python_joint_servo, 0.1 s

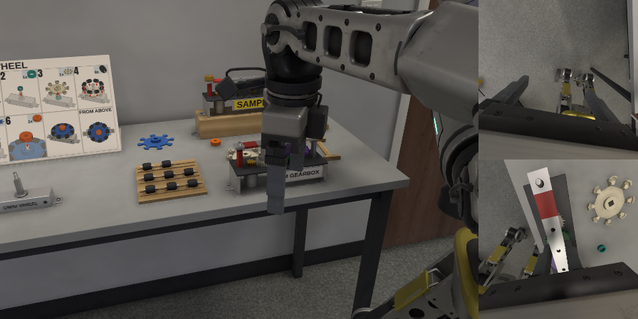R joints 98 43 -90 103 -83 94 -155, 440 -172 121, 0 0 -100, 58 -82 0, 26. L joints -11 129 37 119 133 -88 45, 317 251 257, 0 0 -100, 0 -100 0, 110. Torso joints 368. Base. Camera 214 725 542, 31 -83 -46, -94 -34 0
right.servo_j([1.716, 0.750, -1.569, 1.791, -1.445, 1.647, -2.712])
right.gripper.move(0.026)
left.servo_j([-0.197, 2.253, 0.649, 2.080, 2.330, -1.535, 0.793])
left.gripper.move(0.110)
torso.move(0.368)
base.move(0.000, 0.000, 0.000)

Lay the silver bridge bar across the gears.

right.servo_j([1.704, 0.752, -1.575, 1.796, -1.457, 1.635, -2.711])
right.gripper.move(0.016)
